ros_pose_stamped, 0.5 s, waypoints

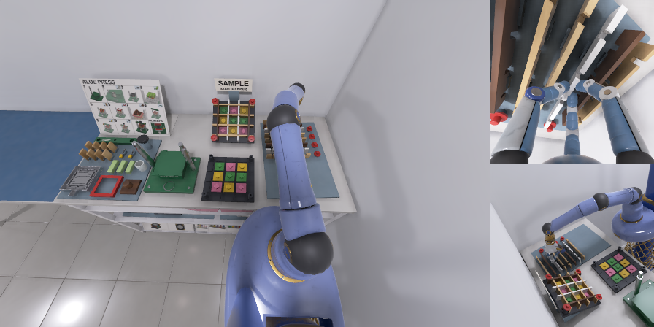R 703 -57 57, 14 -1 -99, 99 3 14, 11, tips 0 -12 147, 12 6 147, -12 7 147. Base. Head 1 57. Camera 10 153 735, 54 1 -84, 2 -100 0
pose: {position: {x: 0.7026, y: -0.0569, z: 0.0568}, orientation: {x: 0.697, y: 0.714, z: 0.046, w: 0.054}}
gripper: {position: 0.0105}
thumb: {thumb_x: 0.0000, thumb_y: -0.0124, thumb_z: 0.1471}
index: {index_x: 0.0124, index_y: 0.0063, index_z: 0.1474}
middle: {middle_x: -0.0116, middle_y: 0.0068, middle_z: 0.1470}
base: {forward: 0.0000, left: 0.0000, turn_left: 0.000}
head: {pan: 0.024, tilt: 0.994}

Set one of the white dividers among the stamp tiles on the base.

pose: {position: {x: 0.6477, y: -0.0396, z: 0.1085}, orientation: {x: 0.693, y: 0.717, z: 0.046, w: 0.054}}
gripper: {position: 0.0000}
thumb: {thumb_x: 0.0000, thumb_y: -0.0006, thumb_z: 0.1406}
index: {index_x: 0.0122, index_y: -0.0024, index_z: 0.1453}
middle: {middle_x: -0.0085, middle_y: -0.0029, middle_z: 0.1432}
base: {forward: -0.0002, left: 0.0002, turn_left: 0.000}
